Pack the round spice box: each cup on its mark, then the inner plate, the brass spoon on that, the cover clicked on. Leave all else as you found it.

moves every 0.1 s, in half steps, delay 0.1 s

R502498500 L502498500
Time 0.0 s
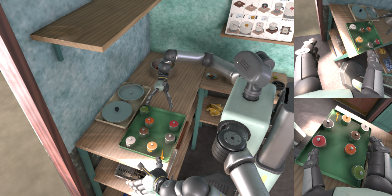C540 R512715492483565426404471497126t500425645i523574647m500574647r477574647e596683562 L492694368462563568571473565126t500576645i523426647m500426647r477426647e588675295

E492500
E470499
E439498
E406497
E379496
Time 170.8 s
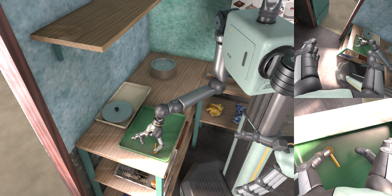C540 R494743437468590472417487555060t500460637i523600631m500538638r477602630e594685495 L559619329428563529515473595126t500576645i523426647m500426647r477426647e678600333

R496502511
hold
hold
R501494502
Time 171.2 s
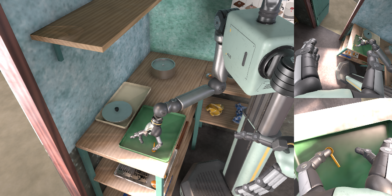C540 R493743439467590473417487555060t500460637i523600631m500538638r477602630e594685495 L559619329428563529515473595126t500576645i523426647m500426647r477426647e678600333

R503488503501498502500t500502498i500502498m500498498
R509488505502490504500t500505493m500495493
R516494511503480503500t500508492m500491493
R517496514503476503500t500510493m500490494
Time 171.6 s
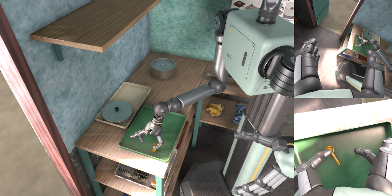C540 R495741440468590472414485548050t500465632i523600632m500533633r477602630e595685496 L559619329428563529515473595126t500576645i523426647m500426647r477426647e678600333

R519498513503476503500m500489497
R521500513503474503500t500505499m500491499
R518504512503474503500t500504500
R518506512503476503500t500504501m500495500
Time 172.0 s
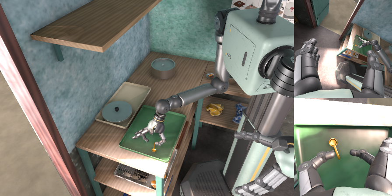C540 R498742442471591469407482533033t500472628i523600632m500523630r477602630e598685496 L559619329428563529515473595126t500576645i523426647m500426647r477426647e678600333

R518508512503476503500t500506501m500495500
R516508511502478504500
R513508510501480502500
R509504505501488502500t500503500
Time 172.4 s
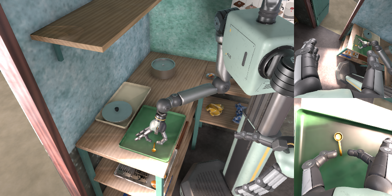C540 R502744443475591466404479516023t500477629i523600632m500518630r477602630e600685496 L559619329428563529515473595126t500576645i523426647m500426647r477426647e678600333

Rt500503500
Rt500499500
Rt500501499i500502498m500496499r500499500
Ri500503497m500499500r500501499
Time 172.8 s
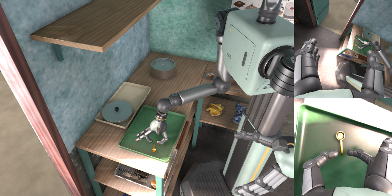C540 R502744444475591466403478513021t500479629i523600632m500517630r477602630e600685496 L559619329428563529515473595126t500576645i523426647m500426647r477426647e678600333

Rt500502499m500499499r500501499
R501500502t500502500m500502500r500504496
R501502497r500503497
R500502496m500501501r500503497
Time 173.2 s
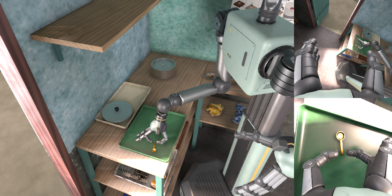C540 R502744444475591466403478513018t500480629i523599632m500516630r477600631e600685496 L559619329428563529515473595126t500576645i523426647m500426647r477426647e678600333

R499502494r500504497
R499502492499498498500
R500502491r500502498
R501502493
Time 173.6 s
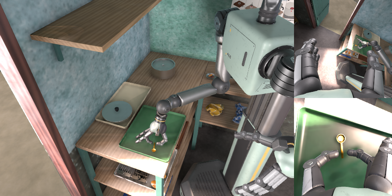C540 R502745441476591465403479512018t500481629i523599632m500517631r477603629e599685496 L559619329428563529515473595126t500576645i523426647m500426647r477426647e678600333

R501504493
R499502494
R499502494
R501504493
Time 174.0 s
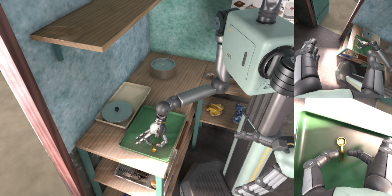C540 R502746440476591465403479512018t500481629i523599632m500517631r477603629e598685496 L559619329428563529515473595126t500576645i523426647m500426647r477426647e678600333

R500508496
R500508500
R501508502
R502508504
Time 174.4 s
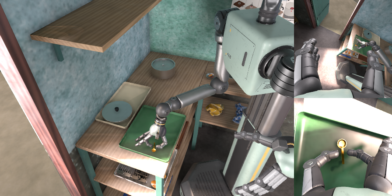C540 R502748438476591465403479512018t500481629i523599632m500517631r477603629e597685496 L559619329428563529515473595126t500576645i523426647m500426647r477426647e678600333

R501508502
R501498502
hold
hold
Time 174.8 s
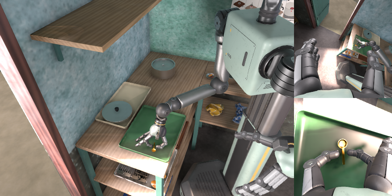C540 R502748439476591465403479512018t500482628i523599632m500517631r477603629e597685496 L559619329428563529515473595126t500576645i523426647m500426647r477426647e678600333

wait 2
Rt500500501
Rt500503501m500497500
Rt500505500m500495500
R501500502m500495500
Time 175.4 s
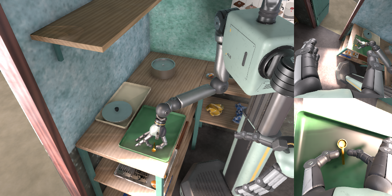C540 R502748439476591465403479512014t500483629i523599632m500515631r477603629e597685496 L559619329428563529515473595126t500576645i523426647m500426647r477426647e678600333

Rt500504500m500495500
Rt500503500m500495500
Rt500503500m500495500
Rt500504500m500495500
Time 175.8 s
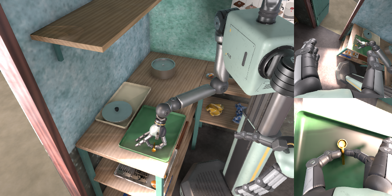C540 R501748439476591465403479512005t500487629i523599632m500510631r477603629e597685496 L559619329428563529515473595126t500576645i523426647m500426647r477426647e678600333

Rt500504500m500495500
Rt500504500m500499500
R503500503t500501499i500503498m500497498r500499501
Rt500501497i500499500m500495496r500494505
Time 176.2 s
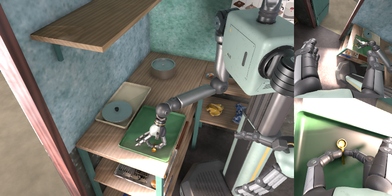C540 R502748439476591465403479512001t500489630i523599632m500508632r477603629e597685496 L559619329428563529515473595126t500576645i523426647m500426647r477426647e678600333

R501500502t500501498i500497502
R501496502i500494505r500494505
R501490502i500494505m500496498r500494505
R501486502i500494505r500494505
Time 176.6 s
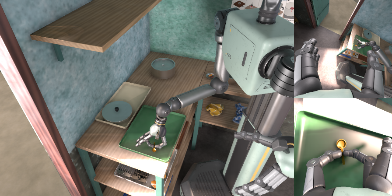C540 R502747439476591465403479512001t500488629i523596635m500507630r477596635e597685496 L559619329428563529515473595126t500576645i523426647m500426647r477426647e678600333

R501484502i500497502r500494504
R501480502r500498501
R501482502
Ri500503498r500498501
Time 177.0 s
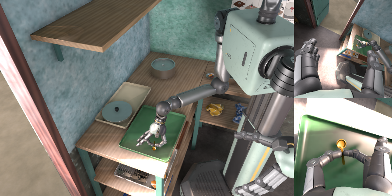C540 R501744438476591465403479512001t500488629i523590639m500507630r477591638e598685495 L559619329428563529515473595126t500576645i523426647m500426647r477426647e678600333

Rr500496502
hold
hold
Re495502509
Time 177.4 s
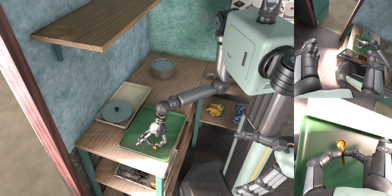C540 R502744439476591465403479512001t500488629i523593637m500507630r477587640e598685495 L559619329428563529515473595126t500576645i523426647m500426647r477426647e678600333

Re483504527
Re471504543
Re465504548
Re463502549
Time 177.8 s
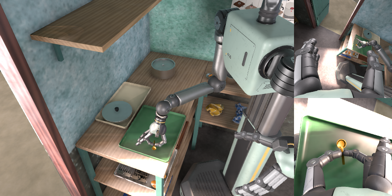C540 R501744439476591466403479512001t500488629i523594637m500507630r477587640e595686500 L559619329428563529515473595126t500576645i523426647m500426647r477426647e678600333

Re458498549
R503498501e454496549
Re450492550
Re447488549
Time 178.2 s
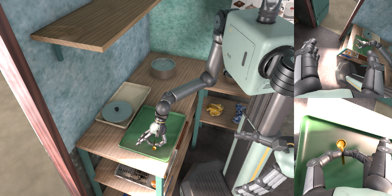C540 R501744438476591466403479512001t500488629i523594637m500507630r477587640e586685511 L559619329428563529515473595126t500576645i523426647m500426647r477426647e678600333

Re443484549
R503500503e440480548
R503500503499500498500e437476545
Re437470541
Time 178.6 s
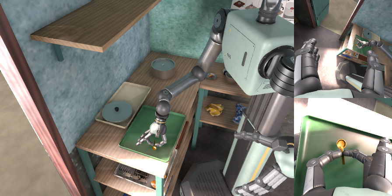C540 R502744439476591466403479512001t500488629i523594637m500507630r477587640e574682522 L559619329428563529515473595126t500576645i523426647m500426647r477426647e678600333

R501498502e445472533
R502490504e467482519
R502482504
R503470501
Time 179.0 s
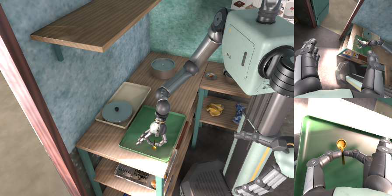C540 R502742439476591465403479512001t500488629i523594637m500507630r477587640e563677530 L558619329428563529515473595126t500576645i523426647m500426647r477426647e678600333

R503456503500504500500
R503440512500512500500
R505432526500518500500
R510432552500524500500
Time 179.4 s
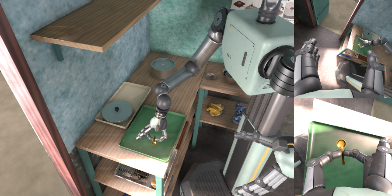C540 R502732440474591467404479518001t500488629i523594637m500507630r477587640e564677529 L559619329428563529515473595126t500576645i523426647m500426647r477426647e679600333

R515438579500528500500e528504523
R518456599500530500500
R520474609500530500500e550502544
R520490609502530499500e558500547
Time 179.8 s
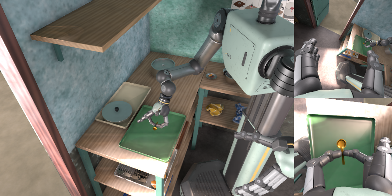C540 R505721457468590472410479537001t500488629i523594637m500507630r477587640e570678534 L559619329428563529515473595126t500576645i523426647m500426647r477426647e678600333

R521496611502530499500
R521498613500530500500
R521500611500530500500
R520500609500530500500
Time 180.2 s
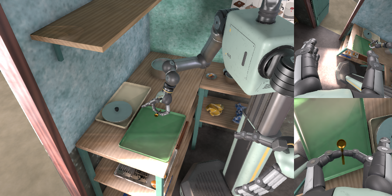C540 R509720484462591481422480559001t500488629i523594637m500507630r477587640e587675551 L559619329428563529515473595126t500576645i523426647m500426647r477426647e678600333

R521498611500530500500
R521498611502530499500
R522498608502530499500
R519500607500530500500
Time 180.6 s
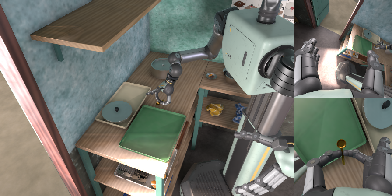C540 R513720505460591489435480573001t500488629i523594637m500507630r477587640e597669561 L559619329428563529515473595126t500576645i523426647m500426647r477426647e678600333

R519500607500530500500
R520500609501530502500
R520500609501530502500
R520498609502530499500
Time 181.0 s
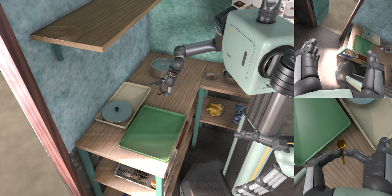C540 R518720532458591499455480587001t500488629i523594637m500507630r477587640e615657571 L559619329428563529515473595126t500576645i523426647m500426647r477426647e678600333

R517498608502530499500
R516500606500530500500
R517500608500530500500e540476506
R519500607502530499500e533480505
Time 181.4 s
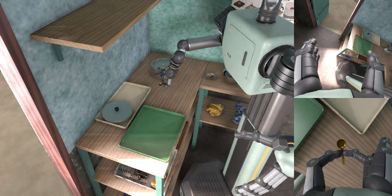C540 R521720553459591507473480594001t500488629i523594637m500507630r477587640e622653572 L559619329428563529515473595126t500576645i523426647m500426647r477426647e678600333

R518500610503530501500e527484501
R517500608501530502500e522488499
R516498606500530500500e513500494
R517498608502530499500e506518480
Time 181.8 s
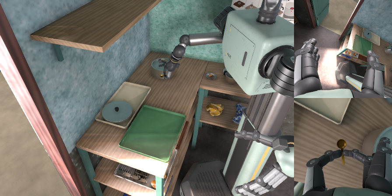C540 R525720577461591516495480598001t500488629i523594637m500507630r477587640e628649573 L559619329428563529515473595126t500576645i523426647m500426647r477426647e678600333

R516500606502530499500e500516485
R517500608502530499500e494504501
R517498608502530499500e490496511
R518498610502530499500e485492515
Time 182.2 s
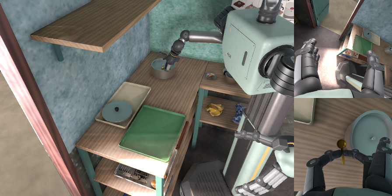C540 R529720601466591525517480596001t500488629i523594637m500507630r477587640e628651571 L559619329428563529515473595126t500576645i523426647m500426647r477426647e678600333

R516500606500530500500e480492515
R516500605500528500500e477492517
R514504596502526499500e474494516
R512516576502522499500e479498512
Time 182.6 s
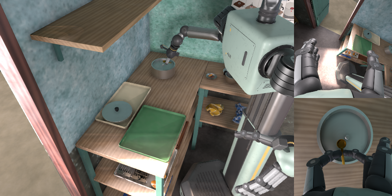C540 R533721626473591532539480590001t500488629i523594637m500507630r477587640e622649575 L559619329428563529515473595126t500576645i523426647m500426647r477426647e678600333

R508528553503520501500e481502506
R504530529503514501500
R502524510502508499500
R501514502
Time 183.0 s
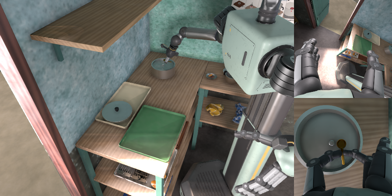C540 R535726634477591535548480585001t500488629i523594637m500507630r477587640e619650576 L559619329428563529515474595126t500576645i523426647m500426647r477426647e678600333

R500504500500502500500
hold
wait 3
R501498497
R500500496
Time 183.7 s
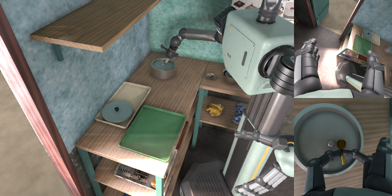C540 R535728634477591535549480585001t500488629i523594637m500507630r477587640e619650576 L559619329428563529515474595126t500576645i523426647m500426647r477426647e678600333

hold
hold
R499498498
R499502498
R500506500
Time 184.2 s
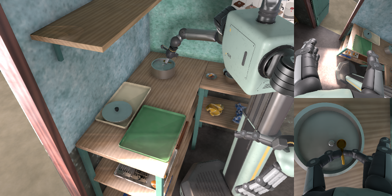C540 R535728634477591535549479585001t500488629i523594637m500507630r477587640e619651575 L559619329428563529515474595126t500576645i523426647m500426647r477426647e678600333

R502508499
R502508499
R500508500
R500508500
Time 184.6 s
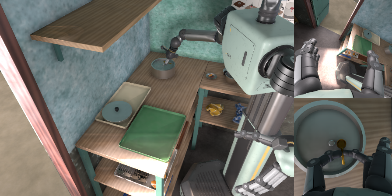C540 R535730634477591535549479585001t500488629i523594637m500507630r477587640e618651575 L559619329428563529515474595126t500576645i523426647m500426647r477426647e678600333

R500510500
R502510499
R500508500
R500508500
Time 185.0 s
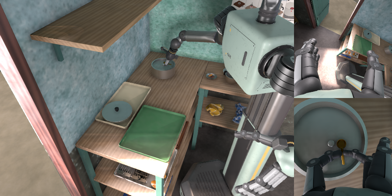C540 R535732634477591535549479585001t500488629i523594637m500507630r477587640e618652575 L559619329428563529515474595126t500576645i523426647m500426647r477426647e678600333

R499508498
R499508498
R500510500
R502498499
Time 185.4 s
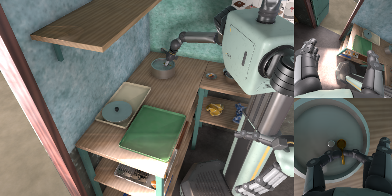C540 R534734634477591535549480585001t500488629i523594637m500507631r477587640e618652575 L559619329428563529515473595126t500576645i523426647m500426647r477426647e678600333

hold
hold
Rt500503498m500497499r500499501
hold
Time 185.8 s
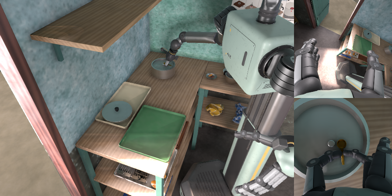C540 R535733633477591535549480585001t500488629i523594637m500507630r477587640e618652574 L559619329428563529515473595126t500576645i523426647m500426647r477426647e678600333

hold
Rt500502499m500497499
R500498500t500501500m500499500
R500496500t500499500m500500499r500501499
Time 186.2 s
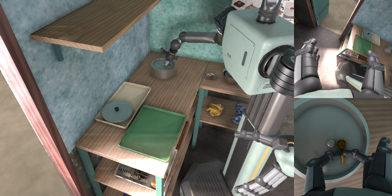C540 R535734634477591535549479585001t500489629i523594637m500508631r477587641e618652574 L559619329428563529515474595126t500576645i523426647m500426647r477426647e678600333

Rm500501500
R500494500t500498500
R500490500t500498500m500502500
R500476500t500495500i500504497m500506500r500507495
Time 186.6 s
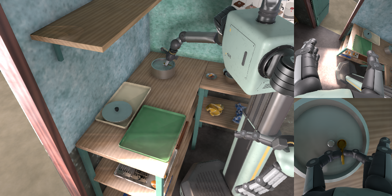C540 R535733634477591535549479585002t500488629i523594637m500508631r477587640e618652574 L559619329428563529515474595126t500576645i523426647m500426647r477426647e678600333

R498456496t500495500i500505496m500507500r500510494
R492434486t500497500i500505496r500510493e499510492
R483420477t500498500i500505496r500508494e485528480
R474436466i500504496r500505496e472536477
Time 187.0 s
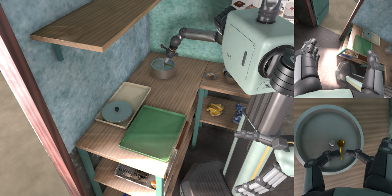C540 R534722632477591535549480585013t500483629i523598633m500514631r477598633e618654573 L559619329428563529515474595126t500576645i523426647m500426647r477426647e678600333

R470462461i500504496r500502498e470526487
R478484475500500500500r500503498
R491494491r500504496
Rr500504496
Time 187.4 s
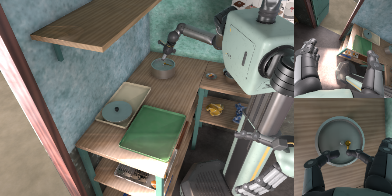C540 R529714626477591535549479585014t500483629i523599633m500515631r477597634e614658571 L559619329428563529515473595126t500576645i523426647m500426647r477426647e678600333

Rr500504496
hold
Re487526480
R500498500e470550456
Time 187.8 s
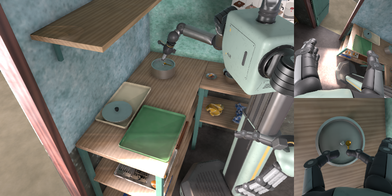C540 R529714626477591535549480585015t500483629i523599633m500515631r477602629e614658571 L559619329428563529515474595126t500576645i523426647m500426647r477426647e678600333

R500500500e461556445
Re456552445
R501500502e457546447
R501498502502500499500e455540448
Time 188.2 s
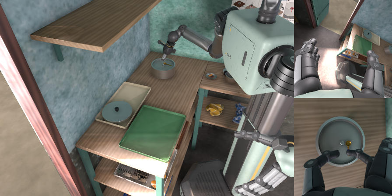C540 R529714626477591535549480585015t500483629i523599633m500515631r477602629e606668561 L559619329428563529515473595126t500576645i523426647m500426647r477426647e678600333

Re455534448
Re458530451
Re465524456
hold
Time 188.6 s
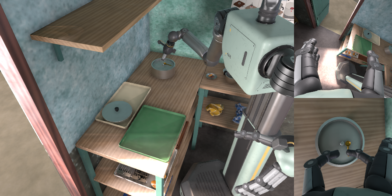C540 R528714626477591535549480585015t500483629i523599633m500515631r477602629e596676550 L559619329428563529515473595126t500576645i523426647m500426647r477426647e678600333

hold
hold
Ri500502498
Rt500496505i500499500m500505504r500497502
